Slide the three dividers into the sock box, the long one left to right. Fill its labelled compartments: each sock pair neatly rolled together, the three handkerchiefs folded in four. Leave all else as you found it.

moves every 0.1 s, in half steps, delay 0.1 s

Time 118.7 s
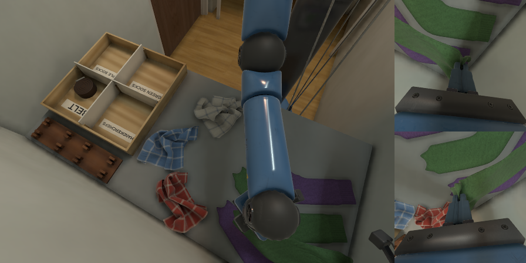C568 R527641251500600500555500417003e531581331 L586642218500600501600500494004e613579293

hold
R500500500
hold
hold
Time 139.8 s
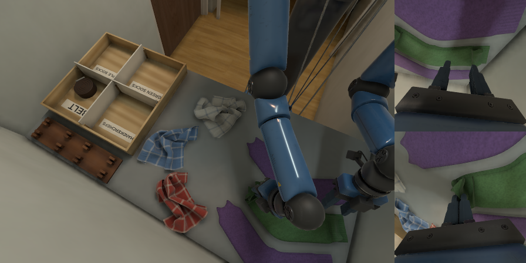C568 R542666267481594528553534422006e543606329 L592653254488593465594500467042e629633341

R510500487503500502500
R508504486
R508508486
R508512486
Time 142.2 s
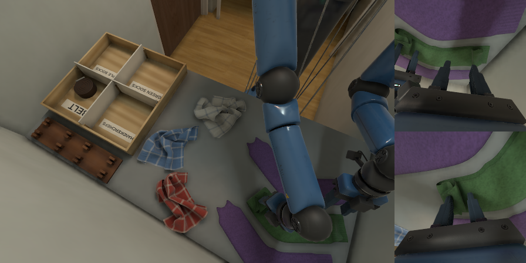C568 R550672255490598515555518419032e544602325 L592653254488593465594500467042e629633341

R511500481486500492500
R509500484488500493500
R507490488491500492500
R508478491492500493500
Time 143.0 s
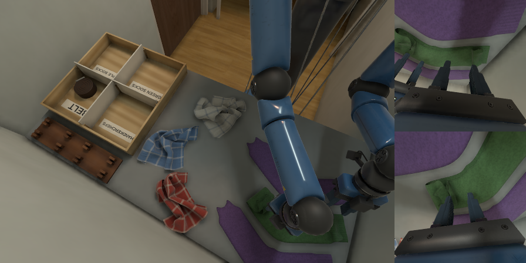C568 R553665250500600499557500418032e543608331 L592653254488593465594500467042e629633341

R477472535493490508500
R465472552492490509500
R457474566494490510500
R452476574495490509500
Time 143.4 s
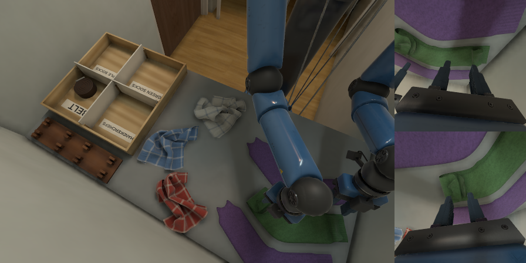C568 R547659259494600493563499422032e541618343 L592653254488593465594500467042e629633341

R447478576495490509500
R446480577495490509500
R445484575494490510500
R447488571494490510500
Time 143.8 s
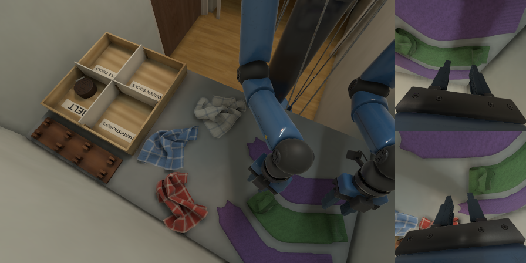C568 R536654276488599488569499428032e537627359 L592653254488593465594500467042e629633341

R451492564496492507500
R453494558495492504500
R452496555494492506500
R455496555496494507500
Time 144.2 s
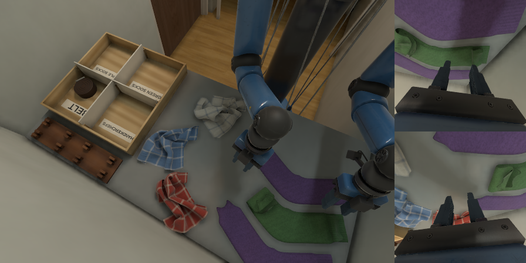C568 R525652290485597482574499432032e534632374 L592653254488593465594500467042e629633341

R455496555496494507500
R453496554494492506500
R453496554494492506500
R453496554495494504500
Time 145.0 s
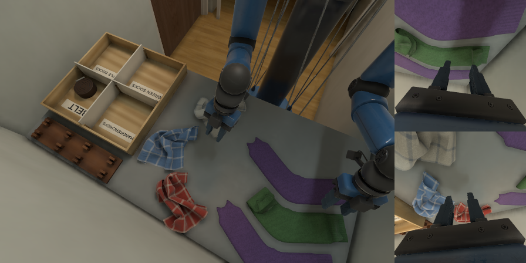C568 R504651313480594471581499442032e536634399 L592653254488593465594500467042e629633341

R471500530
hold
hold
hold
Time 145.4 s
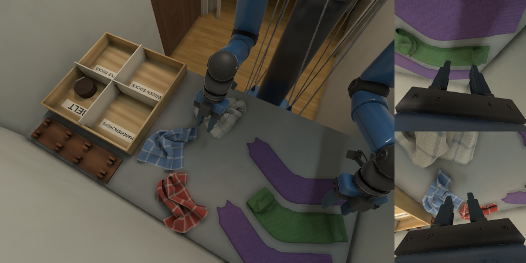C568 R499650319479593469582500443032e538634402 L592653254488593465594500467042e629633341

hold
R500498500
L476500505502506497500
L436502511503514490500
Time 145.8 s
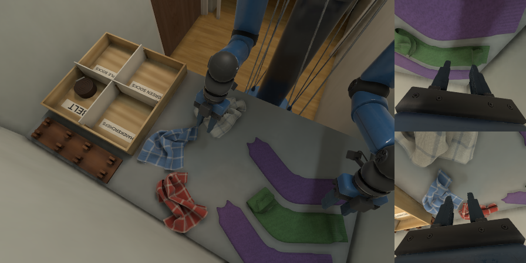C568 R499650318479593469582500443032e538634402 L591653254488593465594500466042e628633340

L409502514505520487500
L403504516506522485500
L409504517506522485500
L417506516506522485500
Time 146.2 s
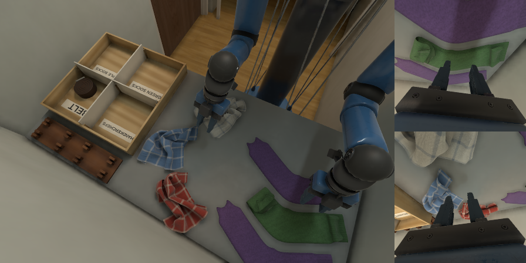C568 R499650318479593469582500443032e538634402 L572654257493595470588492452042e618630333

L425506514508522486500
L430508513508522486500
L437510512506522485500
L446510510506522485500
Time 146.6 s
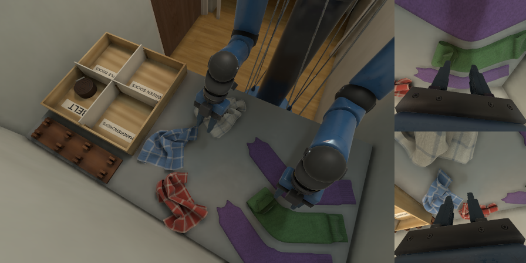C568 R499650318479593469582500443032e538634402 L556656261500597476577485438042e607625328

L456510509508522486497
L465512508508520486497
L474514506505520487500
L484512504505522487497
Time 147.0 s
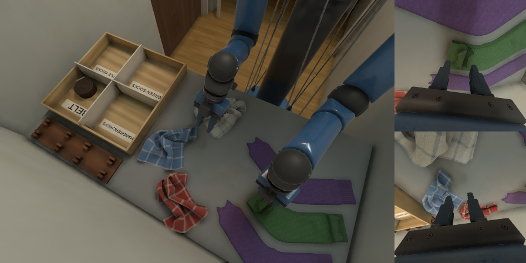C568 R499650318479593469582500443032e538634402 L546659262507598481564481426042e600621324

L494514503506518490500
L499518502503508495500
L500522500
L500526500
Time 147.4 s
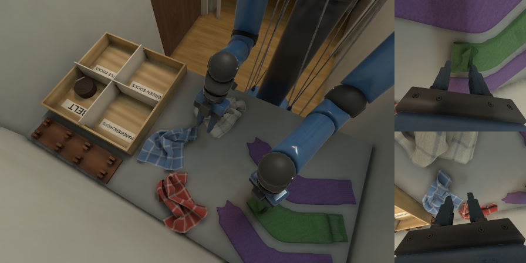C568 R499650318479593469582500443032e538634402 L545662263512598483555479419039e598620324

L500530500
L500532500
L500526500
hold
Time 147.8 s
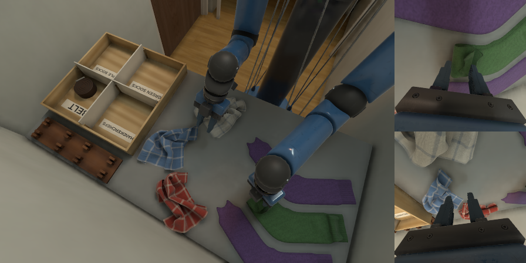C568 R499650318479593469582500443032e538634402 L545669263512598483555479419039e599621324

hold
hold
L500506500502500501500
L500514500503500502500
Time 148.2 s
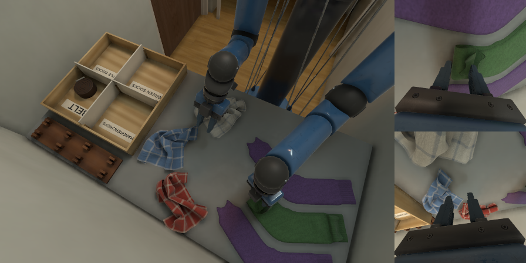C568 R499650318479593469582500443032e538634402 L545670263511598483555479419039e599621324

L500518500503500502500
L502516501503500502500
L501516503503500502500
L499516502502500504500
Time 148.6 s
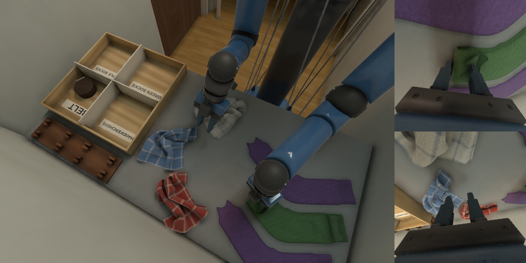C568 R499650318479593469582500443032e538634402 L545674263510598486555483418039e599621324

L500510500
L503502499502498501500
L500500500
hold
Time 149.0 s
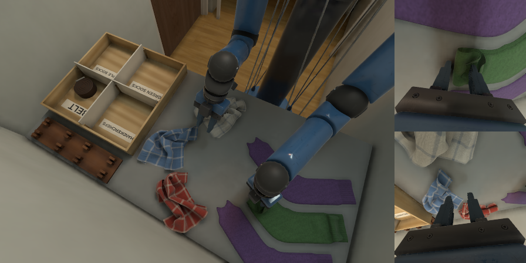C568 R499650318479593469582500443032e538634402 L545675263509599487556484419039e599621323

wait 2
L500502500
hold
L501502498
L503502499500502500492
L504502498
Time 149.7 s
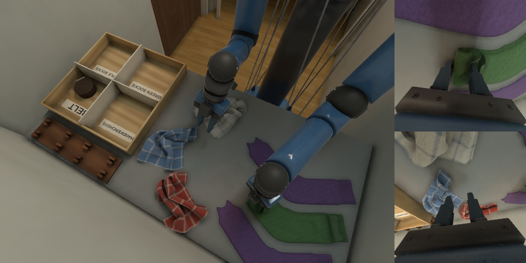C568 R499650318479593469582500443032e538634402 L545676263509599487556484418039e599621323

L504502493500500500484
L505502491
L506502494500500500490
L507502492
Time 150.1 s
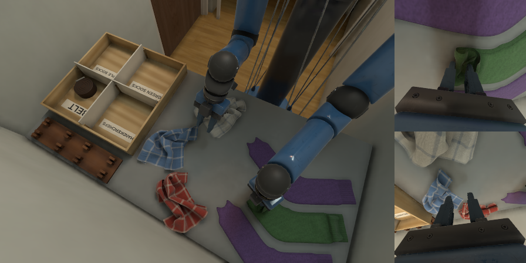C568 R499650318479593469582500443032e538634402 L546675261509599487556484418015e600621323

L505504491500500500493
R500500500 L505504491500500500493
L507504492
L506502494
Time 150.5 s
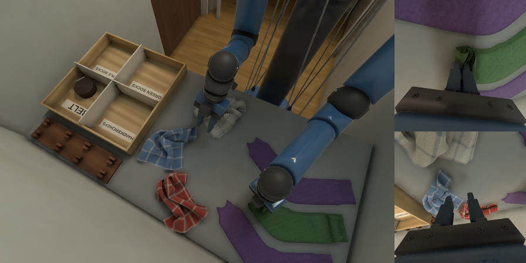C568 R499650319479593469582500443032e538634402 L547675260509599486556484418009e600621322

hold
L501504498
hold
hold
L501498498505500503500
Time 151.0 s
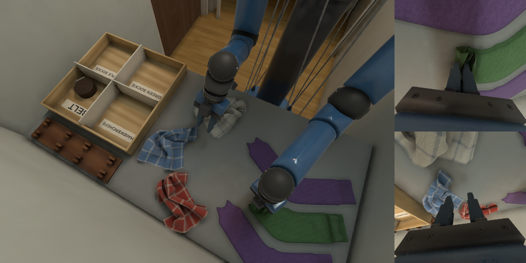C568 R499650318479593469582500443032e538634402 L547675259509599486556484418009e600621322

L502492497510500506500
L502488497514500508500
L502486497514498508500
L503486495511498509500
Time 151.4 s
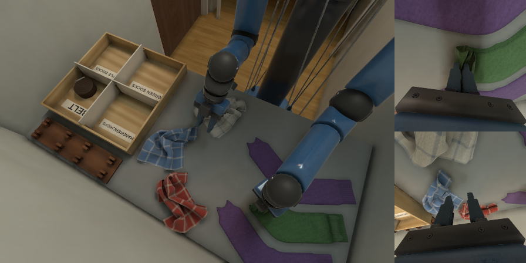C568 R499650318479593469582500443032e538634402 L548673259503600496557494418008e601619319

L504486493511500509500
L506484494514500508500
L504484493516500509500
L506484490515500511500
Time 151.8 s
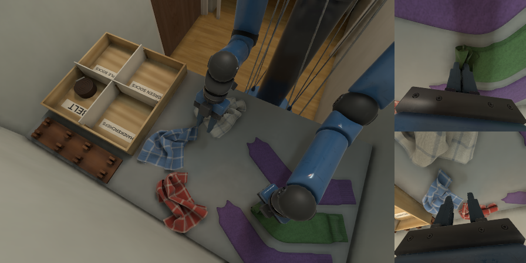C568 R499650318479593469582500443032e538634402 L549670257497600506557506418008e602618315

L507482488515500511500
L510482487516500509500
L510482487514500508500
L507490492508500507500
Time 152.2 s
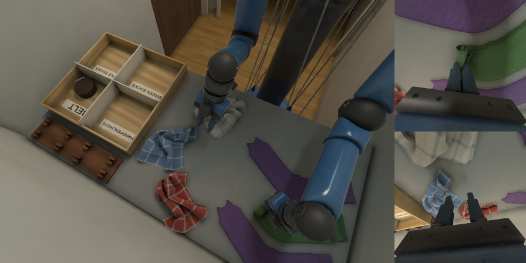C568 R499650318479593469582500443032e538634402 L550666254490598517556520419008e603615310

hold
hold
hold
hold
hold
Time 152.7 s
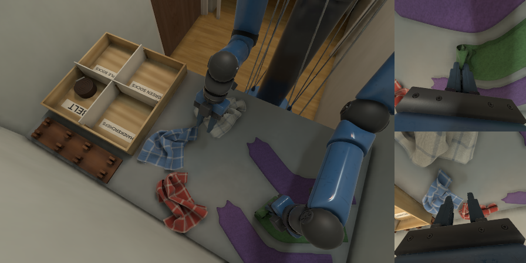C568 R499650318479593469582500443032e538634402 L551666254488598517555521419008e603615309

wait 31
L506498494507496504500
L512500486513492510500
L516502484515492511500
L515502486515492511500
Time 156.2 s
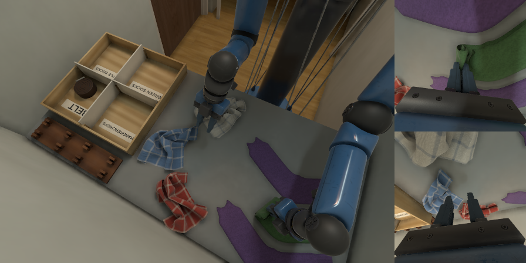C568 R499650318479593469582500443032e538634402 L552666252483596523557528423008e605614306

L514502487514490512500
L513502489512490511500
L512504491511492509500
L510506490508492507500
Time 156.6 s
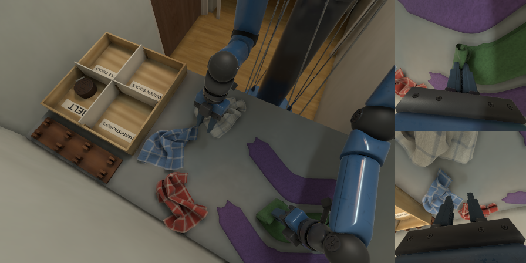C568 R499650318479593469582500443032e538634402 L556667250474591531559541431008e608612302

L511508488506492506500
L512510491506494506500
L511512493508494507500
L509514492508494507500
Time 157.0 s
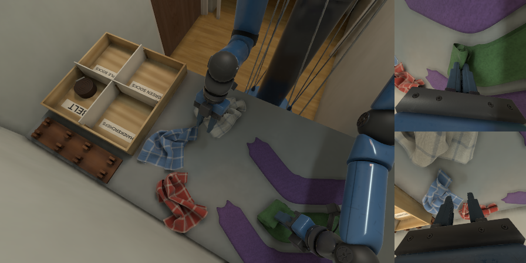C568 R499650318479593469582500443032e538634402 L558669247468588534561547436008e610611300

L508514493506494506500
L507514495504492505500
L505508496502496504500
L503502499
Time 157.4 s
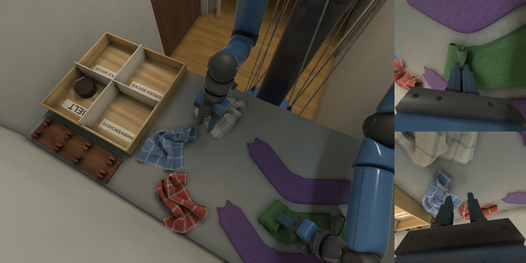C568 R499650318479593469582500443032e538634402 L560672246462585536562552441008e612610298

hold
hold
hold
L503500499504494505500
L506502497508490509500
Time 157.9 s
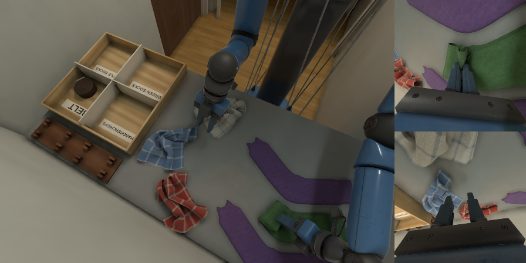C568 R499650318479593469582500443032e538634402 L560672246461585537561553442008e612610298

L507502495507488511500
L507500495507488511500
L507500495510488510500
L506500497510488510500
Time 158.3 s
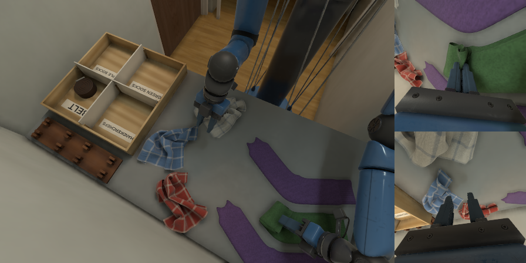C568 R499650318479593469582500443032e538634402 L562673245451579538562562451008e616610296

L506500497507488511500
L507500495507488511500
hold
hold
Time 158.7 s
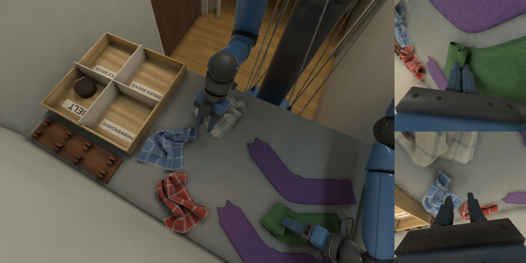C568 R499650318479593469582500443032e538634402 L563673244442572538560569460008e618610296

hold
hold
L502500501498500496506
L503498499497498494513
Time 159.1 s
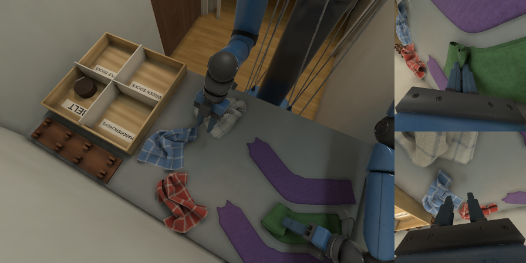C568 R499650318479593469582500443032e538634402 L563673244443573538561568460008e618611296

L504498500495498493500
L505498499495498493519
L505498496493498489500
L507498495492498486506
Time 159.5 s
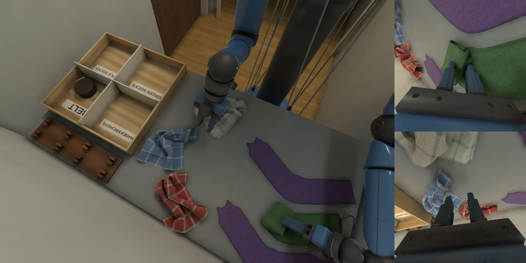C568 R499650318479593469582500443032e538634402 L564672243447578533566562458027e618613299

L509496496490498485500
L510496494490498485500
L514496492489498482500
L517496491489496480500
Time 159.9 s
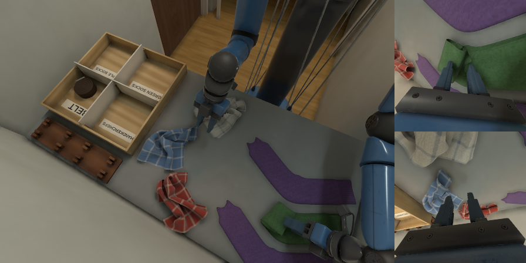C568 R499650318479593469582500443032e538634402 L567672242457586526574551455033e617615302

L517494491489496480500
L515492495488496481503
L508482498489496482500
L502472501490498481505
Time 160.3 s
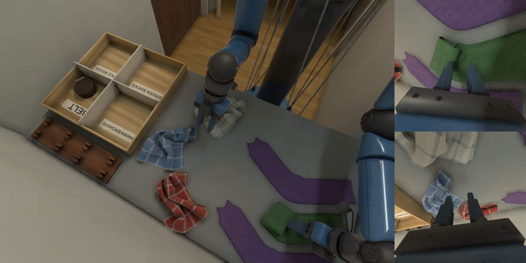C568 R499650318479593469582500443032e538634402 L570669241469594517582535454033e616617305

L496462502490500481500
L494460506489500482508
L492464507489502482500
L490474510490502481500
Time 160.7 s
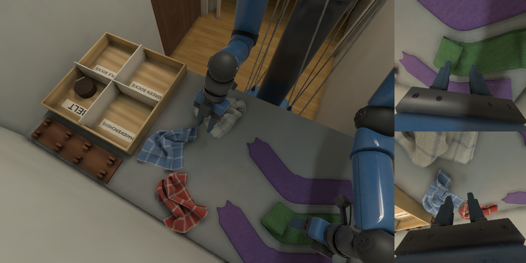C568 R499650318479593469582500443032e538634402 L569661242483598509585519452041e612617307

L484486512489506480500
L479496516486510480500
L474502522486512480500
L468504528489512480500
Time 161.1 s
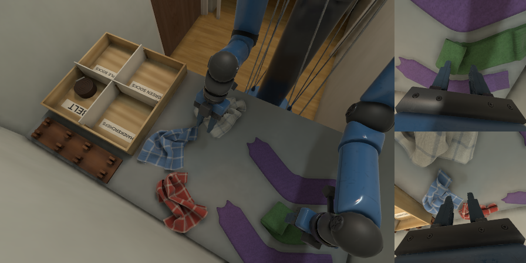C568 R499650318479593469582500443032e538634402 L564660245498600500584501445041e607618311

L463504532487512479500
L462506534488510481500
L476504521493506489500
L492500507
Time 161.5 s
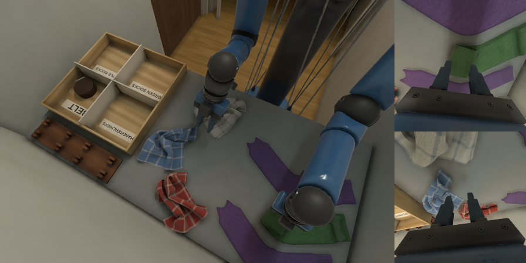C568 R499650318479593469582500443032e538634402 L557661251511599492579486440041e601618316

hold
hold
R500500500 L500502500
R500510500e500510500 L500510500e502512501
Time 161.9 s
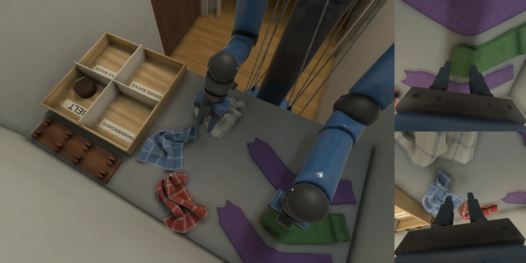C568 R499650318479593469582500443032e538634402 L557661251511599492579486440041e601618315

R500524500e500526500 L500524500e502526501
R500534500e500536500 L502534501e502538501
R500532500e500534500 L500532500e502536501
R500520500e500522500 L500520500e500522500
